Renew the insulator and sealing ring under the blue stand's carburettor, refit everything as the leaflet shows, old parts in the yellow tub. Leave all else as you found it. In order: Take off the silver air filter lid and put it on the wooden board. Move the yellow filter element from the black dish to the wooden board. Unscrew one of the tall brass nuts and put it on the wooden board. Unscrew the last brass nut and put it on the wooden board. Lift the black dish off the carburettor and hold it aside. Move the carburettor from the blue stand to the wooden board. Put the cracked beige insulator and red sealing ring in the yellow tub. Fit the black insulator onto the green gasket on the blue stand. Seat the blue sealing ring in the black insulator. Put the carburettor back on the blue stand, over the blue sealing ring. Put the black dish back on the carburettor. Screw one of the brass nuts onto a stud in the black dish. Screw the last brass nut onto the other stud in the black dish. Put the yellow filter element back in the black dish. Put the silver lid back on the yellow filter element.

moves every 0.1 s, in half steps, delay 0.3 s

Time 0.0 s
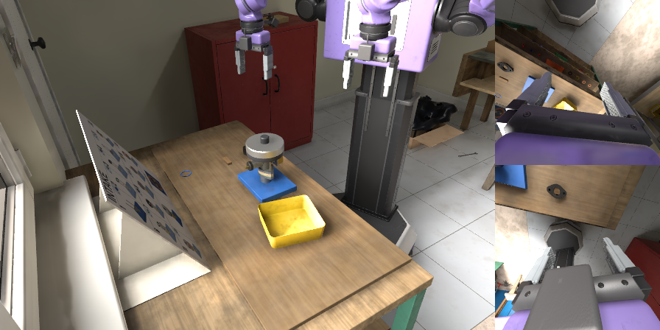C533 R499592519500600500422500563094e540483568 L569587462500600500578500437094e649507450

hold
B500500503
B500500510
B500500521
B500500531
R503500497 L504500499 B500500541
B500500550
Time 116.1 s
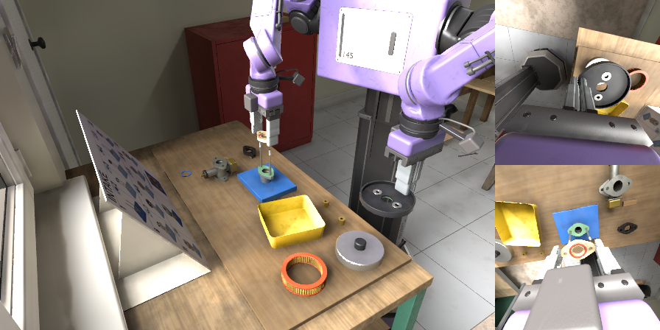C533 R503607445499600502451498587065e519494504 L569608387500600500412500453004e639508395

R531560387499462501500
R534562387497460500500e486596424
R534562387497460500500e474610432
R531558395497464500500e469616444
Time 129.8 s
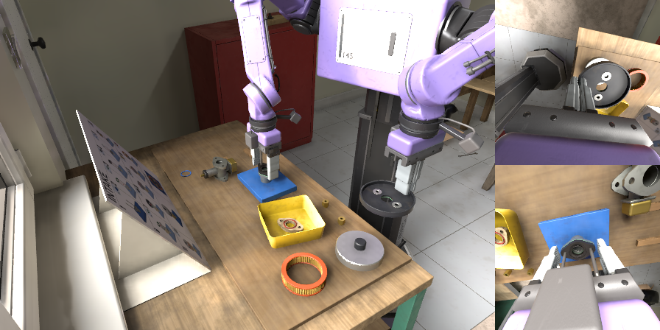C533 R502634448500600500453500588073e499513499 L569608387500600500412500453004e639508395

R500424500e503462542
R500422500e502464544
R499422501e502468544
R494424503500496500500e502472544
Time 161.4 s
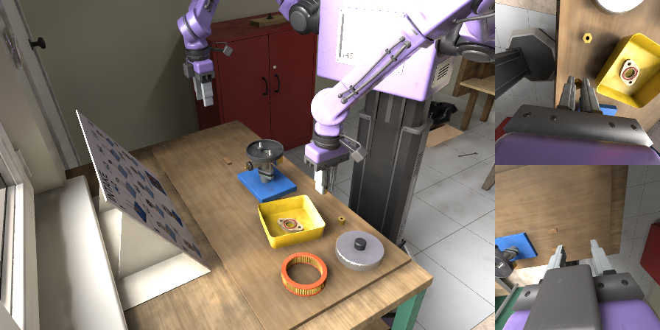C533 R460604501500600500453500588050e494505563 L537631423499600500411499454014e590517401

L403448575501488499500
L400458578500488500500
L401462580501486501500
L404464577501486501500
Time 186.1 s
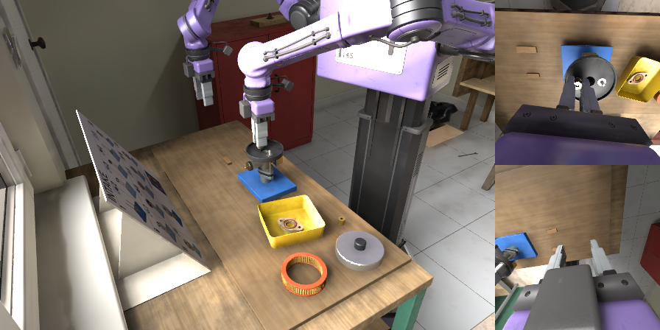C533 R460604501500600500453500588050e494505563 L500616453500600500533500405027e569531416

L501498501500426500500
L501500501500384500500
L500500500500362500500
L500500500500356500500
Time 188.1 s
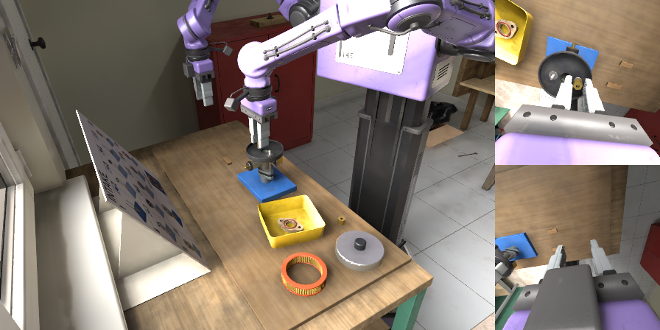C533 R460604501500600500453500588050e494505563 L500616453500600500437500577023e569527419

L500500500500352500500
L500500500500354500500
L500500500500354500500
L500498500500380500500
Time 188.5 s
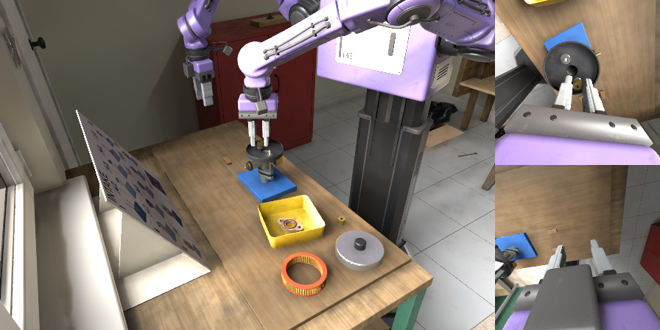C533 R460604501500600500453500588050e494505563 L500616453500600500400500501023e569525421

L500500500500424500500
L501500499500468500477
hold
hold
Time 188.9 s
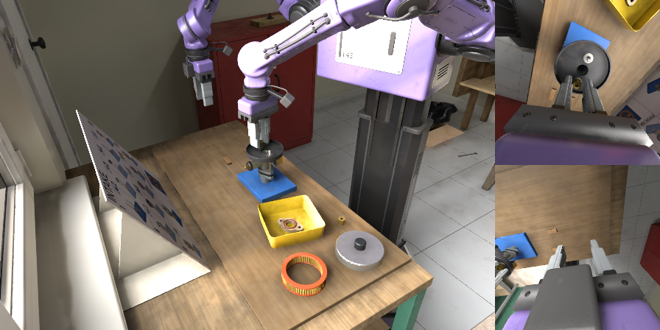C533 R460604501500600500453500588050e494504563 L500616453500600500429500429023e569522424

hold
L499498499500526500500
L499498499500572500500
L499500499500616500500e501508490
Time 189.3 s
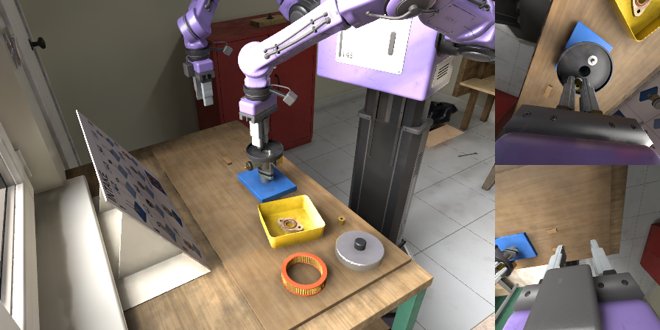C533 R460604501500600500453500588050e494504563 L500616453500600500435500424014e569522424

L499498499500640500500
L499500499500646500500
L499500499500648500500
L499500499500648500500
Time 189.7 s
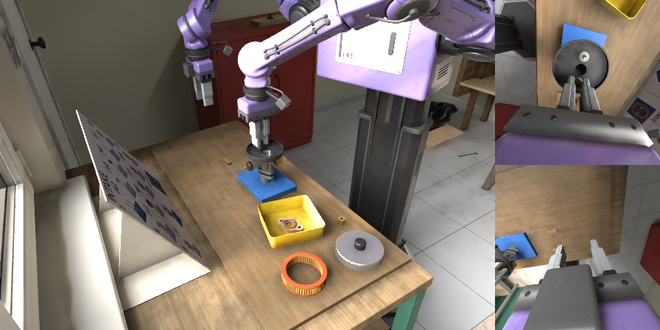C533 R460604501500600500453500588050e494504563 L500616453500600500409500458014e569523423

L499500499500648500500
L499500499500648500500e501510490
L500500497500646500500
L500500497500646500500
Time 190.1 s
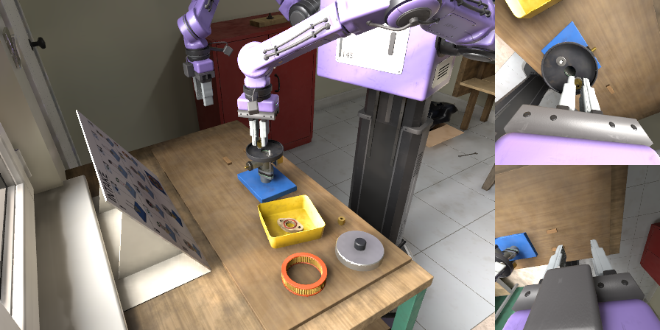C533 R460604501500600500453500588050e494504563 L500616453500600500410500543014e569525421

L499500499500646500500
L499500499500648500500e503504494
L499500499500648500500
L499500499500648500500
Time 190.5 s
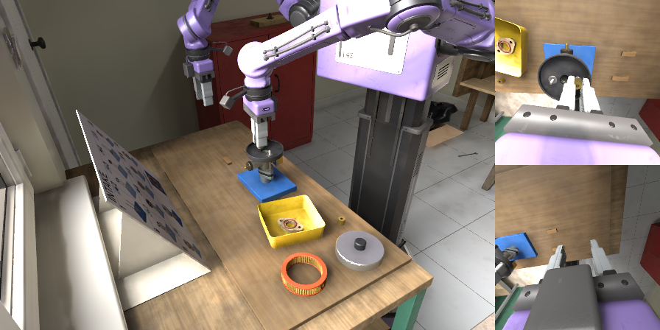C533 R460604501500600500453500588050e494505563 L500616453500600500475500597014e569527419

L499500499500646500500
L499500499500646500500
L499500499500648500500
L499500499500648500500
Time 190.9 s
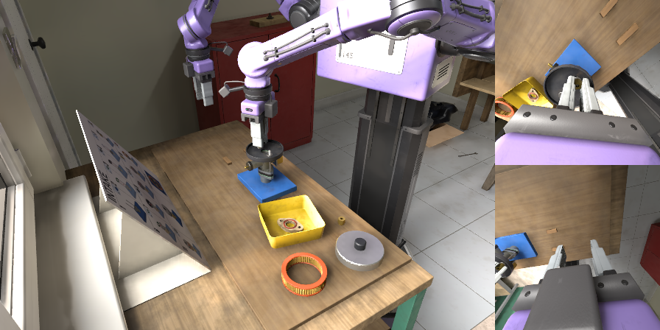C533 R460604501500600500453500588050e494505563 L500616453500600500558500581014e569528418

L499500499500648500500e500504497
L500500497500648500500
L500500497500648500500
L500500497500648500500
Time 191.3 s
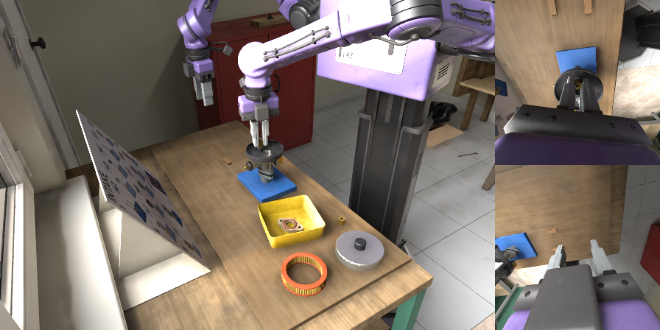C533 R460604501500600500453500588050e494505563 L500616453500600500600500508014e569530416

L499500499500648500500
L499500499500622500500
L499500499500576500500
hold
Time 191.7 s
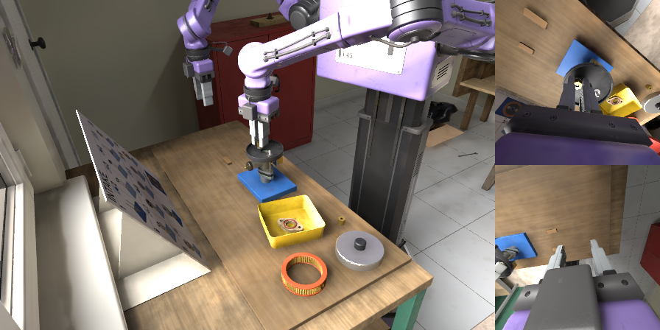C533 R460604501500600500453500588050e494505563 L500616453500600500570500429014e569531415

hold
hold
hold
L501500499500502500515
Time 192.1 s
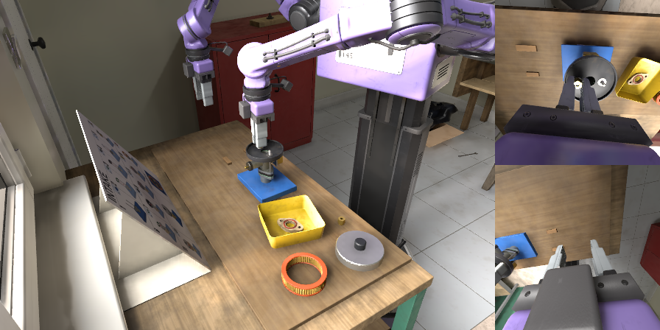C533 R460604501500600500453500588050e494505563 L500616453500600500534500406015e569532415

L501500499500502500511
hold
hold
hold
hold
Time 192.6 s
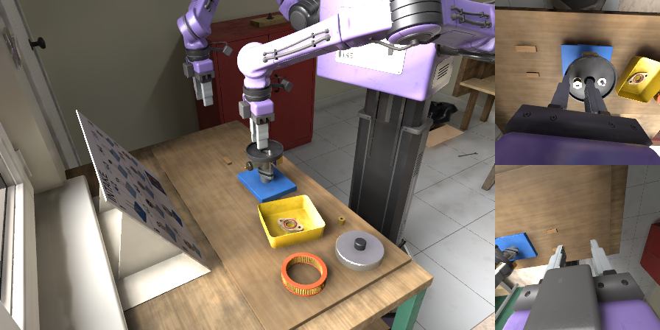C533 R460604501500600500453500588050e494505563 L500616453500600500533500406026e569532415

L500480500
L501460499500498500500e507472504
L506444494500492500500
L513444490500482500500
L525462477500466500500
L535484465500448500500
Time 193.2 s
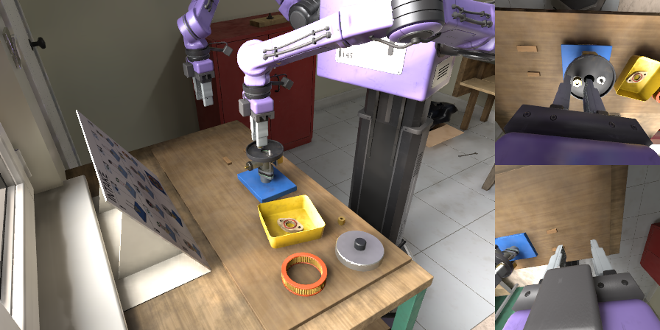C533 R460604501500600500453500588050e494504563 L500613453500600500533500406026e570530415

L548508449500428500500
L556522440500414500500
L563530436500406500500
L565530435500404500500
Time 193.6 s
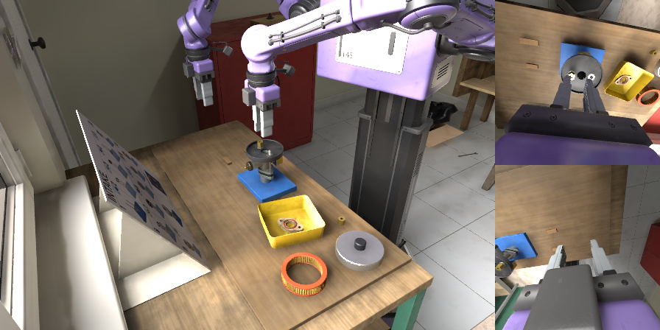C533 R460604501500600500453500588050e494504563 L503606449500600500549500413026e574525412

L566530433501402499500
L566530433501402499500e555494459
L566530433500402497500
L565530435499402499500
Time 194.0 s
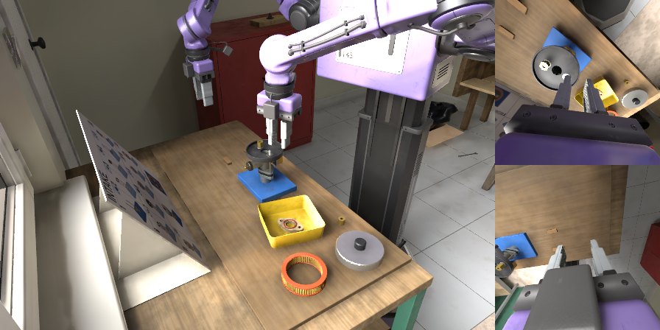C533 R460604501500600500453500588050e494504563 L513611439499600500586501449026e583524403

L566530436500402500500
L565530435500402500500
L565530435500402500500
L565532435500404500500
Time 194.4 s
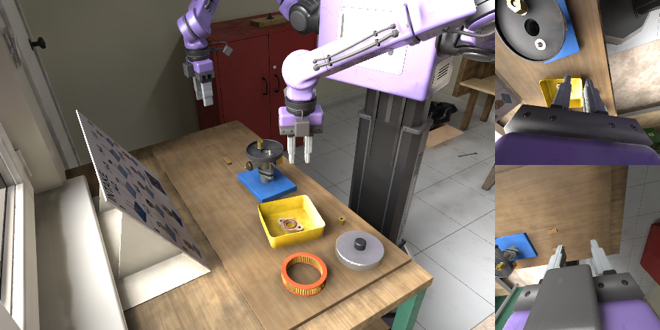C533 R460604501500600500453500588050e494505563 L524616427500600500600500505026e592523396

L563536436500406500500
L559542440500410500500
L549556450500424497500
L539570463500442497500
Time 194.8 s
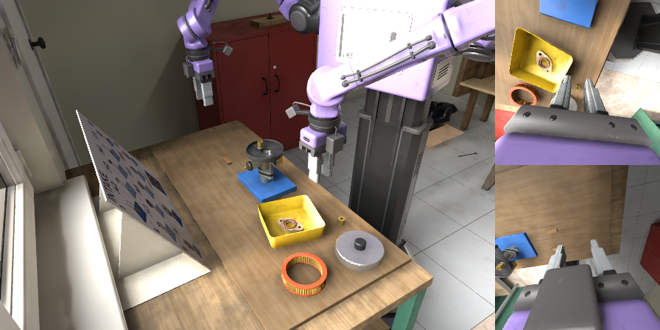C533 R460604501500600500453500588050e494505563 L535621416499600500581500559026e603524390

L524574476499464499500
L513564487500480500500
L506542494
hold
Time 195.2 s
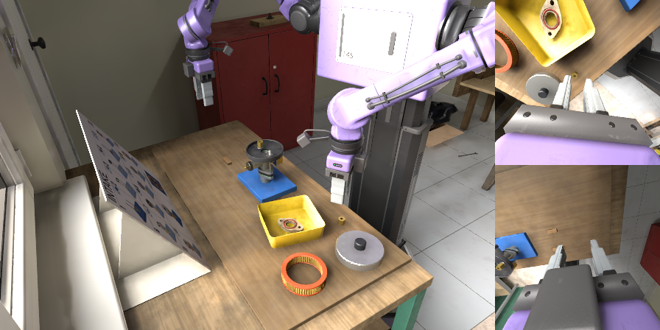C533 R460604501500600500453500588050e494505563 L544630407500600500545500589026e610528385

hold
hold
hold
hold
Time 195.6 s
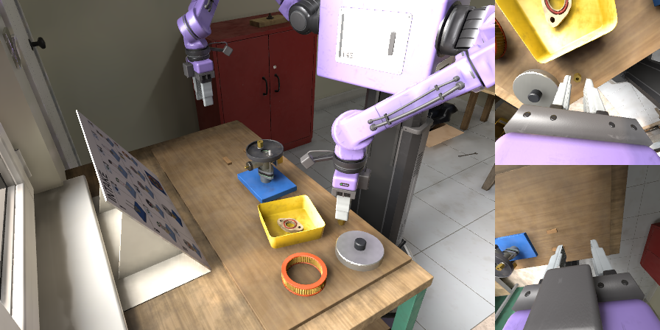C533 R460604501500600500453500588050e494504563 L546639405500600500537500593026e609533384

L499510501
L499520501
L499530501
L500530500
L500522500
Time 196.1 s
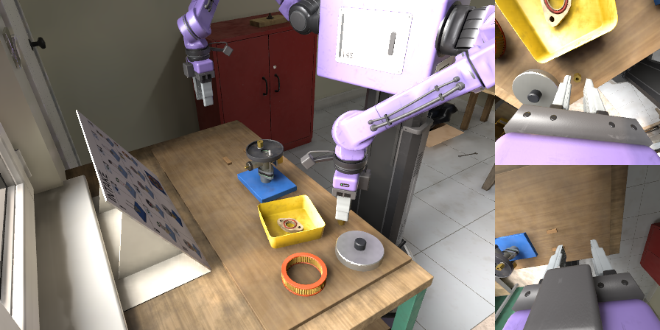C533 R460604501500600500453500588050e494504563 L546639405500600500537500593026e609533384

hold
L500502500
hold
L500500500500500500474
